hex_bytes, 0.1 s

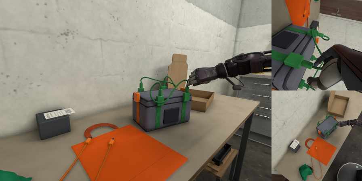R 260 110 614, -33 53 78, -93 -7 -35, 16, tips 12 19 104, 14 59 106, 5 36 62, -8 33 56, -18 33 50. Base. Camera 314, 0 22 97, 100 -1 0

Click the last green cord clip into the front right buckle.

7F77FE7AF800800800D598008008007F47FD7F6800800800800800800800800800800800800
